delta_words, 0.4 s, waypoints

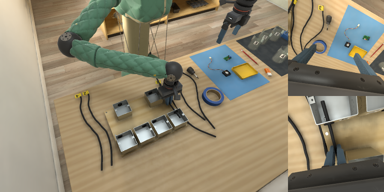R 144 711 459, 5 99 -11, -90 0 -44, 7. L 409 457 674, 0 100 0, 81 0 59, 110. Camera 1539, 2 82 57, 100 -2 0

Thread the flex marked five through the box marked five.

R right 2 up 2 near 1 tipaway 1 cw 1 tipleft 1 close 7 L tipaway 0
